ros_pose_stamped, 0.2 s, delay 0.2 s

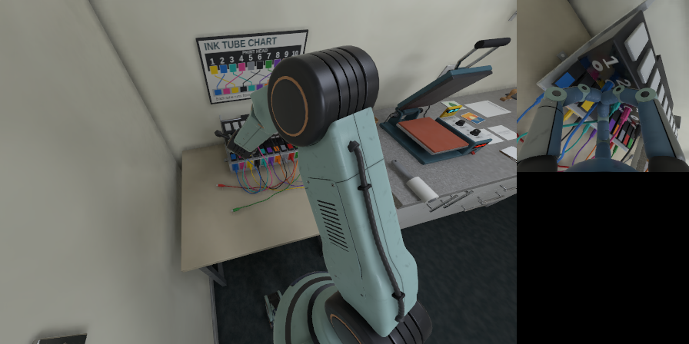R 642 125 1017, 76 -5 -65, 26 -89 38, 1, tips 0 -10 133, 4 3 131, -9 6 133. Base. Head -14 52. Camera 43 192 1557, 60 -15 -78, -25 -97 0
pose: {position: {x: 0.6425, y: 0.1252, z: 1.0168}, orientation: {x: 0.885, y: 0.202, z: 0.401, w: 0.121}}
gripper: {position: 0.0006}
thumb: {thumb_x: 0.0000, thumb_y: -0.0097, thumb_z: 0.1331}
index: {index_x: 0.0043, index_y: 0.0026, index_z: 0.1307}
middle: {middle_x: -0.0086, middle_y: 0.0056, middle_z: 0.1332}
base: {forward: 0.0000, left: 0.0000, turn_left: 0.000}
head: {pan: -0.251, tilt: 0.899}

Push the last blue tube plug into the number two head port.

pose: {position: {x: 0.6403, y: 0.1248, z: 1.0158}, orientation: {x: 0.885, y: 0.202, z: 0.401, w: 0.121}}
gripper: {position: 0.0000}
thumb: {thumb_x: 0.0000, thumb_y: -0.0017, thumb_z: 0.1268}
index: {index_x: -0.0024, index_y: -0.0012, index_z: 0.1247}
middle: {middle_x: 0.0019, middle_y: -0.0010, middle_z: 0.1241}
